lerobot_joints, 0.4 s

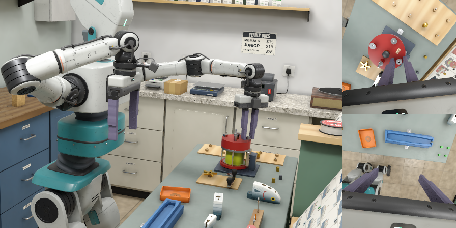R joints -23 109 54 118 121 -106 45, 320 -340 271, 0 0 -100, 0 -100 0, 128. L joints 100 30 -97 60 -81 94 -19, 594 248 143, -1 0 -100, 75 66 0, 26. Torso joints 369. Base. Camera 877 -1585 654, -31 92 -23, 94 33 5
{"right_j1.pos": -22.9, "right_j2.pos": 109.1, "right_j3.pos": 54.3, "right_j4.pos": 118.2, "right_j5.pos": 120.6, "right_j6.pos": -106.4, "right_j7.pos": 45.1, "right_grip.pos": 100, "left_j1.pos": 100.4, "left_j2.pos": 29.8, "left_j3.pos": -96.6, "left_j4.pos": 59.6, "left_j5.pos": -81.4, "left_j6.pos": 93.6, "left_j7.pos": -19.0, "left_grip.pos": 21, "t1.pos": 368.7, "forward.pos": 0.0, "left.pos": 0.0, "turn_left.pos": 0.0}

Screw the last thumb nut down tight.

{"right_j1.pos": -23.0, "right_j2.pos": 109.1, "right_j3.pos": 54.3, "right_j4.pos": 118.2, "right_j5.pos": 120.6, "right_j6.pos": -106.3, "right_j7.pos": 45.1, "right_grip.pos": 100, "left_j1.pos": 100.9, "left_j2.pos": 29.8, "left_j3.pos": -97.7, "left_j4.pos": 59.6, "left_j5.pos": -80.6, "left_j6.pos": 93.1, "left_j7.pos": 35.2, "left_grip.pos": 21, "t1.pos": 368.7, "forward.pos": 0.1, "left.pos": 0.0, "turn_left.pos": 0.0}
